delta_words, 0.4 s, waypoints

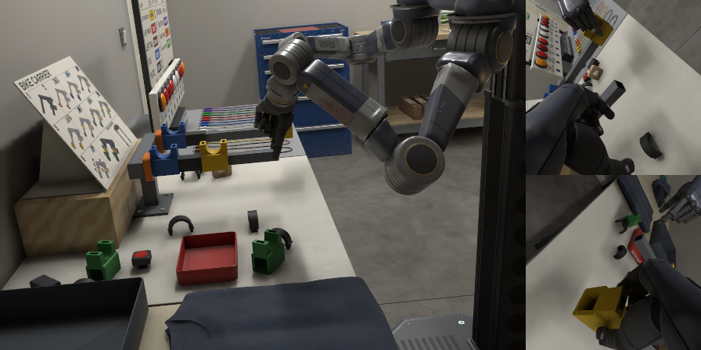R 19 395 1498, -35 94 -1, 5 0 -100, 24, tips 14 19 124, 14 70 125, 7 45 63, -10 43 56, -22 41 51. L -2 360 1169, -26 97 -2, 5 0 -100, 39, tips 15 -10 124, 15 -83 125, 6 -44 74, -10 -40 66, -21 -39 59. Base. Camera 560, -3 34 94, 100 8 0

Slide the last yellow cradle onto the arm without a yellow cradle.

R left 126 down 1 near 6 close 15t501521496i503479494m500499501r500500500l500500500 L right 0 close 1t500500500i500500500m500500500l500500500 B500500500
